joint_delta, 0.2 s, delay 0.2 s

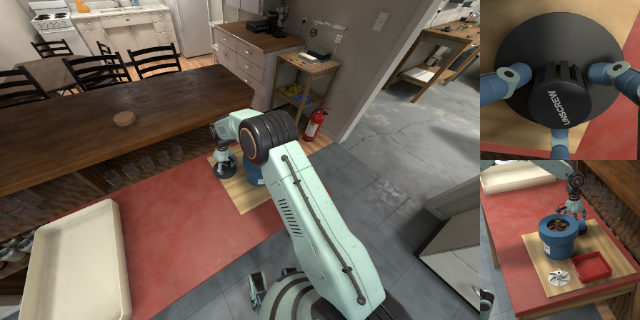R joints -20 53 70 -3 50 -74, 568 215 41, 0 1 -100, -9 100 1, 56, tips 0 -36 146, 31 18 146, -31 18 146. Torso joints 277. Base. Camera 48 200 731, 62 -8 -78, -13 -99 0

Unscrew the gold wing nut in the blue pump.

R499482504501515500501t500500500i501501500m499501500 B500500500
